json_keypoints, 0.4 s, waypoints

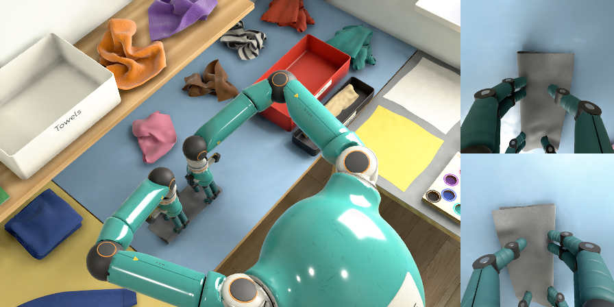R 485 -37 28, -2 1 -100, -100 1 2, 33, tips 0 -26 145, 12 25 147, -12 24 147. L 487 96 29, -1 0 -100, 100 0 -1, 33, tips 0 26 146, 12 -24 147, -12 -25 147. Base. Camera -251 590 1614, 40 -41 -82, -75 -65 -4
{"right": {"points": [487.6, -37.8, 147.8, 511.2, -37.2, 27.2, 458.2, -37.0, 28.4], "thumb": [0.0, -25.7, 145.4], "index": [11.5, 24.6, 146.5], "middle": [-11.5, 24.3, 146.8]}, "left": {"points": [487.5, 96.7, 149.2, 513.5, 96.4, 29.0, 460.2, 96.4, 29.3], "thumb": [0.0, 25.6, 145.7], "index": [11.5, -24.2, 146.6], "middle": [-11.5, -25.3, 147.1]}, "base": [0.0, 0.0, 0.000]}

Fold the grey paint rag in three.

{"right": {"points": [487.3, -37.9, 141.5, 511.0, -37.4, 20.9, 457.9, -37.1, 22.2], "thumb": [0.0, -25.5, 145.4], "middle": [-11.5, 24.2, 146.8]}, "left": {"points": [487.0, 97.2, 142.4, 513.3, 96.9, 22.3, 459.5, 97.0, 22.6], "thumb": [0.0, 25.7, 145.7], "index": [11.5, -24.5, 146.7], "middle": [-11.5, -24.9, 147.1]}, "base": [-0.2, 0.1, 0.000]}
